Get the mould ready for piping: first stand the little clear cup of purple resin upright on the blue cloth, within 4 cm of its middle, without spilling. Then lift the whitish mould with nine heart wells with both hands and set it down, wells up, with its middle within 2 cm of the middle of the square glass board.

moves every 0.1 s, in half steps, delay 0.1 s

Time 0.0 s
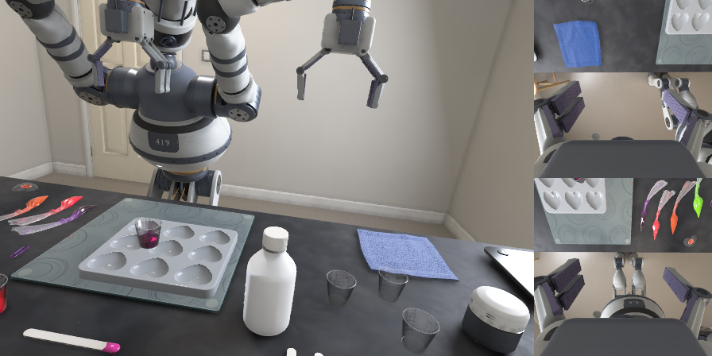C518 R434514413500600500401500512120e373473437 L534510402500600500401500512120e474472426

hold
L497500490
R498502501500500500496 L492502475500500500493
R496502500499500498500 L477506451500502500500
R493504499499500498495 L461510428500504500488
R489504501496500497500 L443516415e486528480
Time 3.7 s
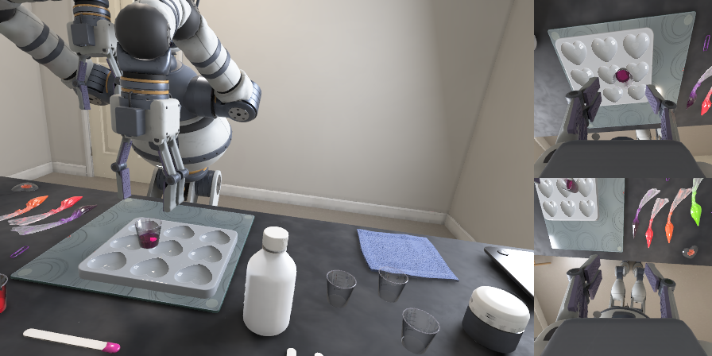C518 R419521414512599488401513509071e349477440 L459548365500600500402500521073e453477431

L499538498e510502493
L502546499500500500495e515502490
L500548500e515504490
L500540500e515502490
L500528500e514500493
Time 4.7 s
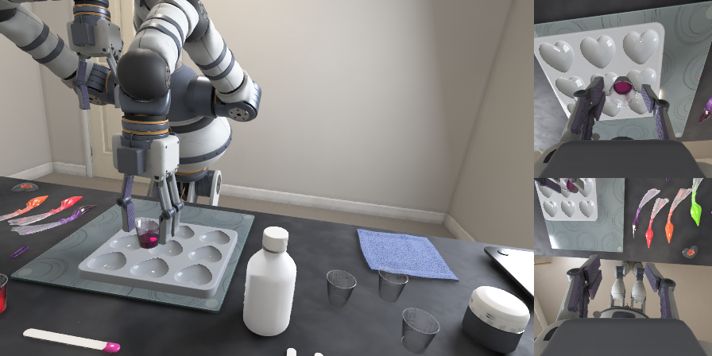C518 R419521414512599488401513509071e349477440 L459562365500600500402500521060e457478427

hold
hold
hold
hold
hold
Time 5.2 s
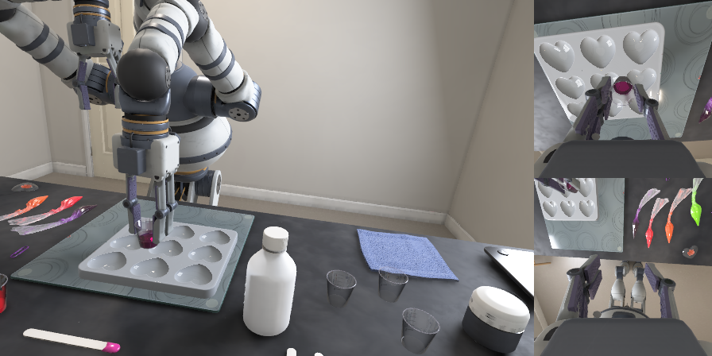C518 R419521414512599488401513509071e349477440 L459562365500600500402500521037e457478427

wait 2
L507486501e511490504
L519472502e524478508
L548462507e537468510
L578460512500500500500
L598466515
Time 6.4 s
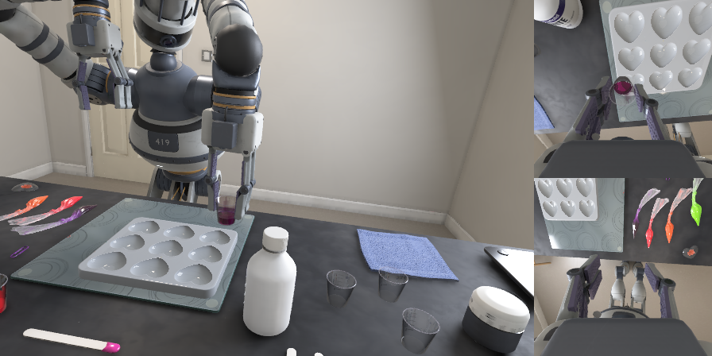C518 R419521414512599488401513509071e349477440 L493550370499600500402499521037e475467430

L612494517
L615496518
L613500519
L612500517
L612502517
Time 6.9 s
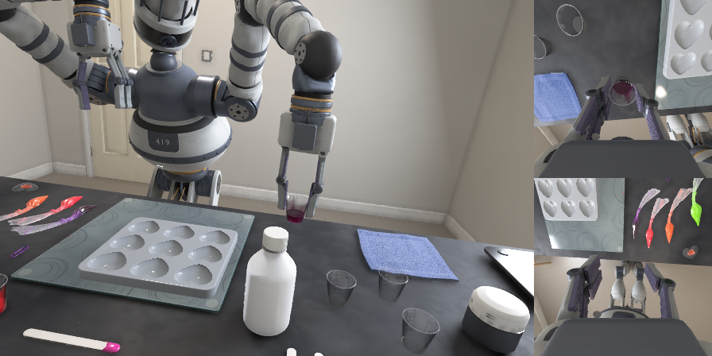C518 R419521414512599488401513509071e348477440 L521549375499600500402499521037e492466431

L615504518
L612508517
L612510517
L612514517
L610518518
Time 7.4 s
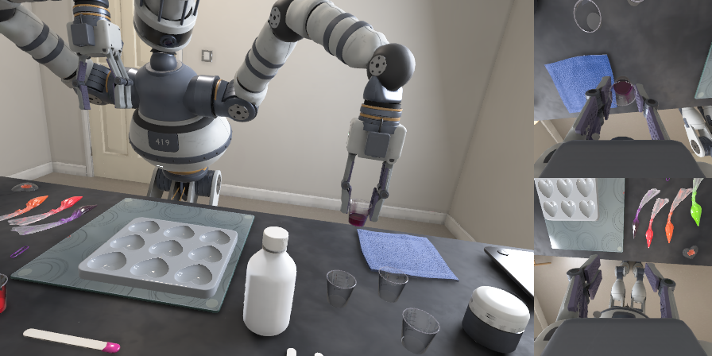C518 R419521414512599488401513509071e348477440 L550551380499600501402499521037e511472431

L605528516
L597536514
L567538509
L536532504
L511520499
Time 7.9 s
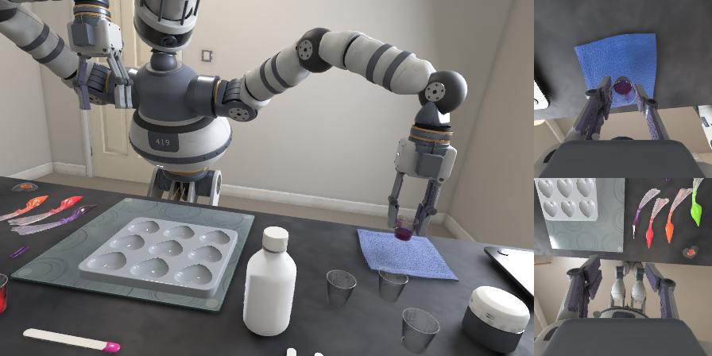C518 R419521414512599488401513509071e348477440 L572559383499600501402499521037e527486431

hold
hold
hold
hold
hold
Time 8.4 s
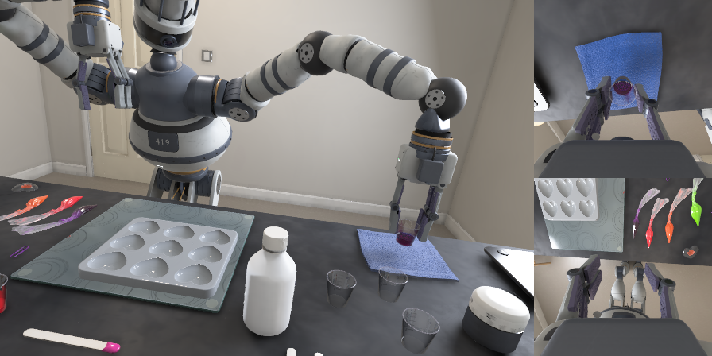C518 R419521414512599488401513509071e349477440 L573560383500600500402500521037e528487431

L502512499
L501524497
L502530499
L500522500500500500525
L500512500
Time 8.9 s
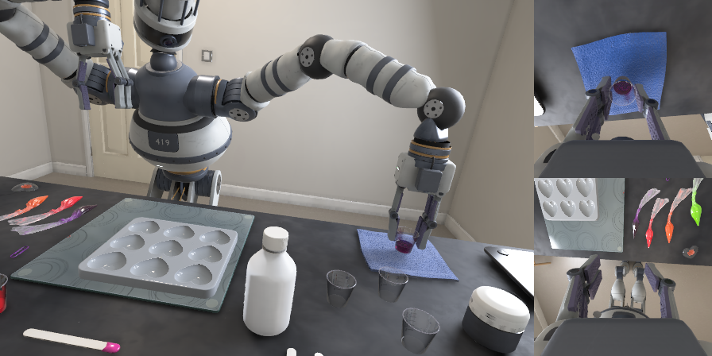C518 R419521414512599488401513509071e349477440 L573565383500600500402500521037e528489430

hold
hold
L500500500
hold
hold
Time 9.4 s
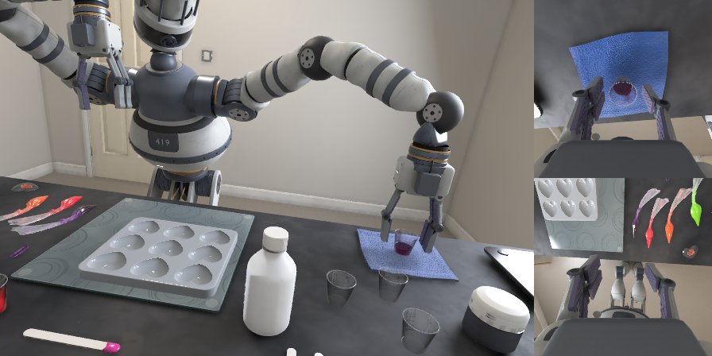C518 R419521414512599488401513509071e349477440 L573566383500600500402500521062e528490430

hold
R504502495 L500484500
R512506487 L499466498
R521512476497500499500 L492438497
R527516464495500496500 L480420497499500503500
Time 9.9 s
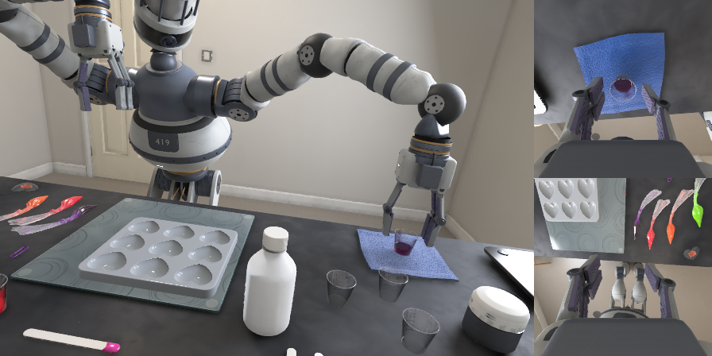C518 R421522413512599488401513509071e350477439 L573561383500600500402500521062e528488430

R533524454495500494500 L448428490502498508500e470464502
R538530447495498494500 L417448482503496514496e461468493
R540536442493498495500 L396470477504496516500
R539536440492500493500 L390480477505496518491
R538538443492500493500 L385488477505496518500
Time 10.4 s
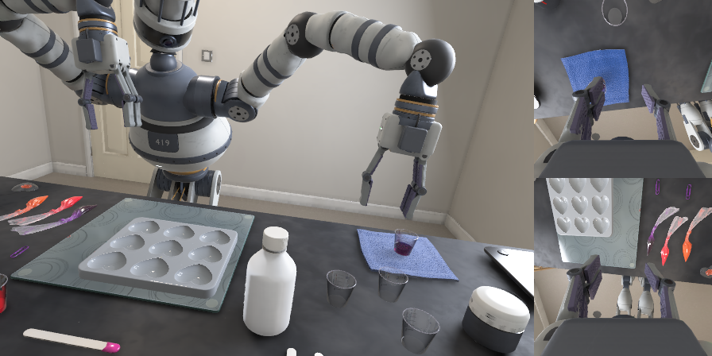C518 R430529400516597484402517508071e357481434 L556547379492600501402492519057e520479431

R536540443492500493500 L386494475505496518496
R535544444492500493500 L387500477503496519500
R533546445490498494500 L385504477503496519495
R531548446490498494500 L385506477503496519500
R529550447492500493500 L387510477505496518497
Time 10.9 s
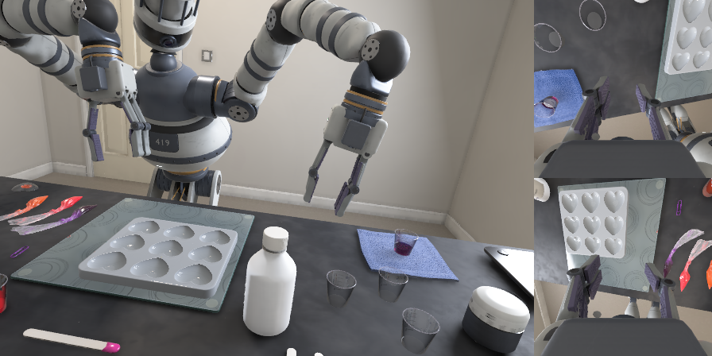C518 R439540386521596479403523506071e365488428 L527546373478597503404478515043e509474429

R529554452492500493500 L390518477503496519500
R527556457492500493500 L390524477502496517500
R522554464493500495500 L393532480501496515500
R516548474495500496500 L406538483502496513500e465512480
R510536484 L435540491
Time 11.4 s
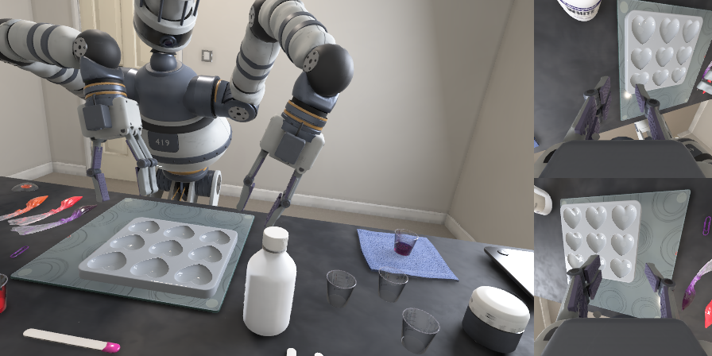C518 R445553375525593475404527505071e372497423 L500552368466594504407465511040e501474426

R506524490 L462534495
R503512496497500499500 L484520499499500503500
hold
hold
hold
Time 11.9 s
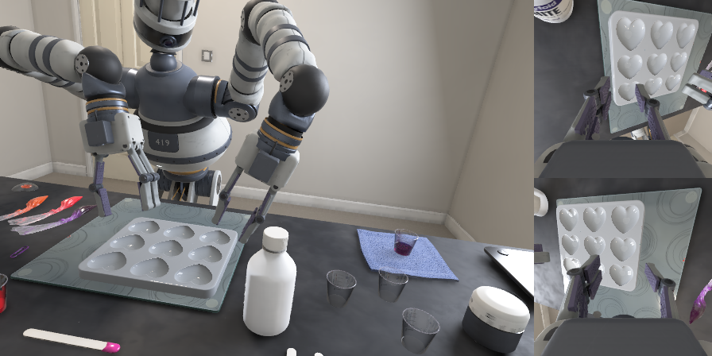C518 R447557374526593474404529504071e373501422 L493557367463593504408463511040e497476423

R500510496 L498512496
R501524493 L495526496
R504540491 L492542493
R512542492 L490546494
R517532494 L483534497
R521516496 L480516501
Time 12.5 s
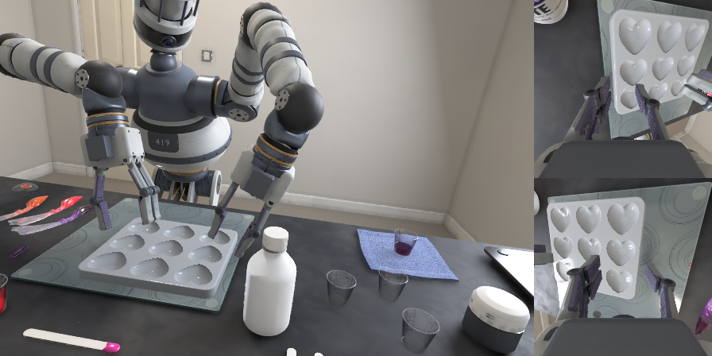C518 R448564372527593474404529504071e374505421 L492565366463593504408463511040e497480420

R519504497 L479504502
R518502500 L481502503
R515500499 L483500502501500502500
R513500500499498498497
hold
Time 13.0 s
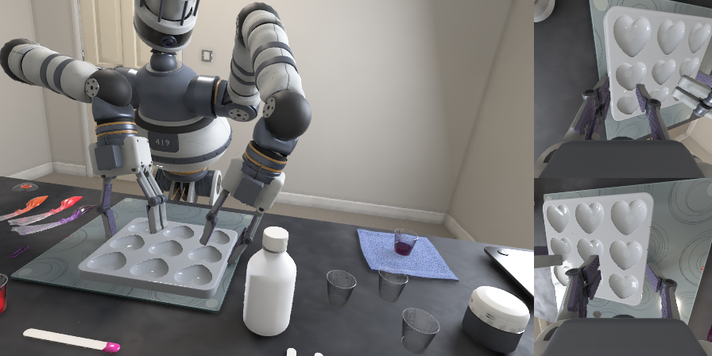C518 R450566371525593474404527505074e379506421 L489567366465593504407465511043e494479420

R513498500499498494500
hold
hold
hold
hold
R513482503 L486484503
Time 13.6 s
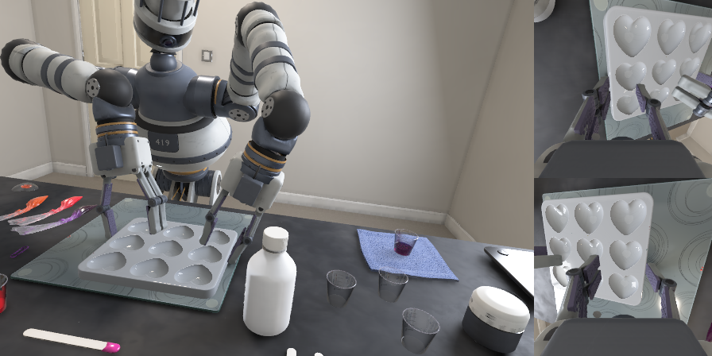C518 R450566371524594474404526505073e379506421 L489567366465594504407465510043e494479420

R512464505 L483466506
R505444513 L479446515
R500440522 L472442525
R498448528 L470450529
R497462529 L470466529
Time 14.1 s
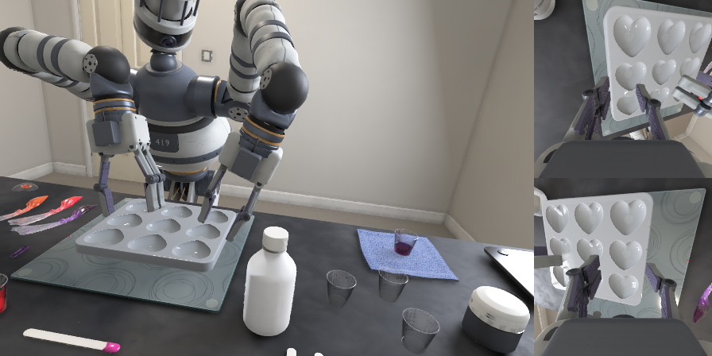C518 R449556374524593474404526505073e376501422 L487556369465594503407465510043e493473424

R503480519 L476482519
L482492509
hold
hold
hold
R508504512 L480508513
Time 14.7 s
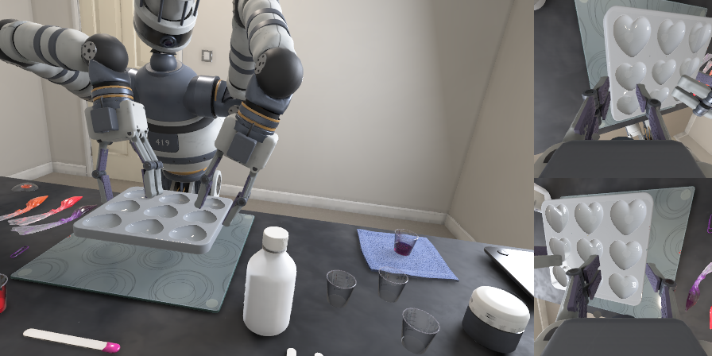C518 R447553377524593474404526505073e373497423 L485553371465594504407465510043e491469428

R502516521 L475518522
R497530529 L470532529
R498542530 L469544532e493500499
R501550524 L474550524
R507546514 L479546515
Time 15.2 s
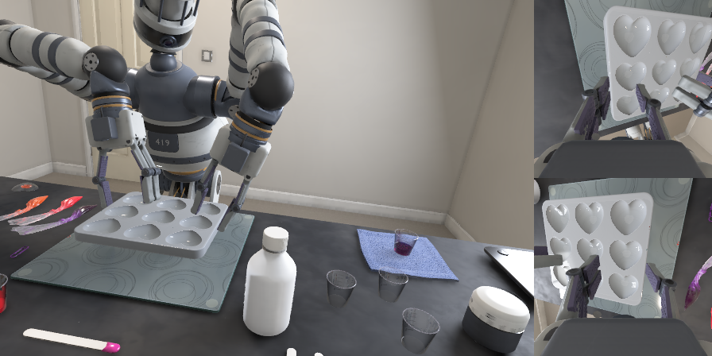C518 R444559382524593474404526505073e368498423 L483559376465594503407465511043e490468429

R510534506 L484536508
R513520503 L485522505
hold
L486504503
hold
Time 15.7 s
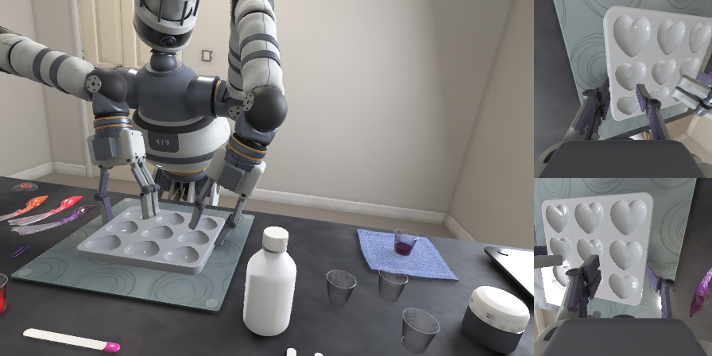C518 R443566383524593474404526505073e367501423 L482567378465594503407465511043e490470427

hold
R504500503 L496502502
R494498505 L505500502
R483486511 L518486504
R476468519499500498519 L529468512502500504531
R478442536 L532444531e488466533
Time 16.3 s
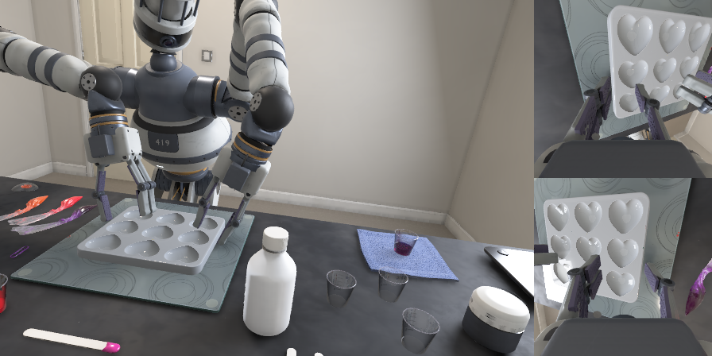C518 R441565385526593473404528504070e364501423 L484565378463593504408463511040e492470427

R483424551502500499540 L528428551503500501540e420464532
R490418564502500499540 L524420560500500500540e377476527
R493426566502500499540e483446529 L516424559500500500540e378492521
R499448555501500502540 L513446547500502500540e417502513
R499466538501500502524 L508466534502502499539e452504507
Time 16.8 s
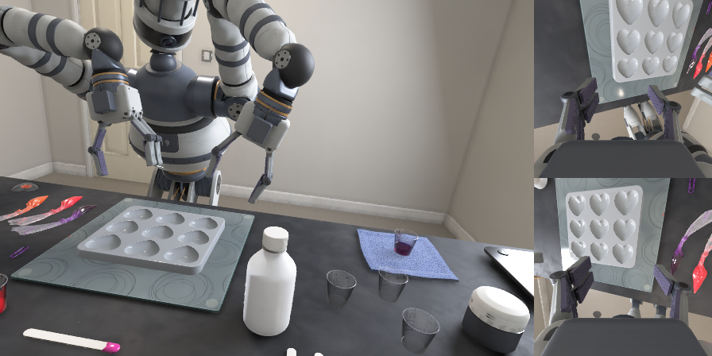C518 R438547399527592473405529504108e357490429 L490547391463593503408463510080e475463435

R500486518 L504486516e479504502
L501496506e493504499
R500500500 Le499504498
hold
hold
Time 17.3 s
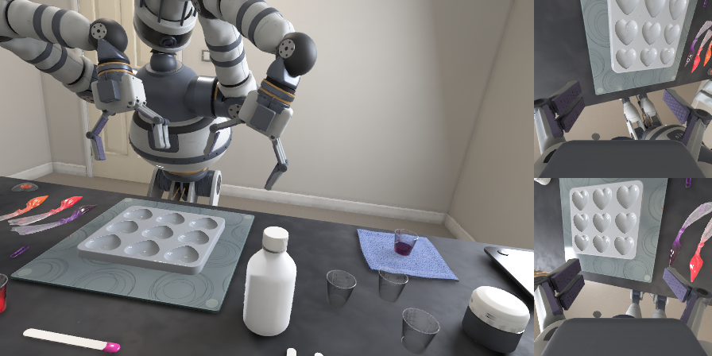C518 R438544402526593473404529504120e356486431 L491544394463593504408463510120e469464436

hold
R500500500
hold
hold
hold
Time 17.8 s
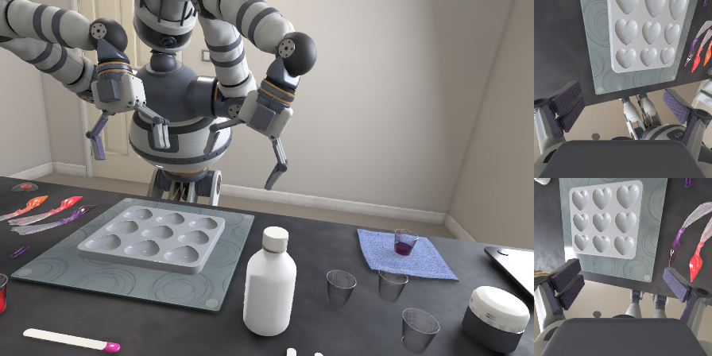C518 R438544402526593473404529504120e356486431 L491544394463593504408463510120e469464436

hold
hold
hold
hold
hold
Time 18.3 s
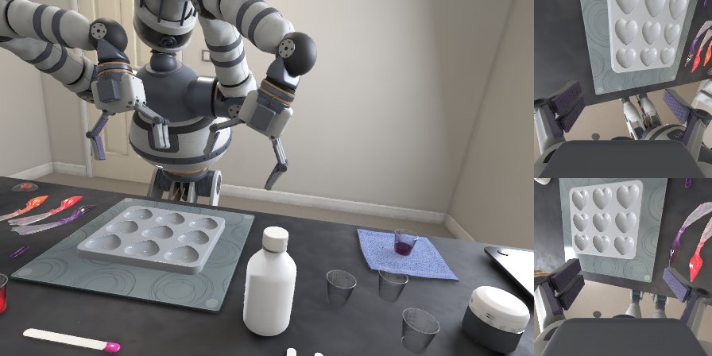C518 R438544402526593473404529504120e356486431 L491544394463593504408463510120e469464436

done
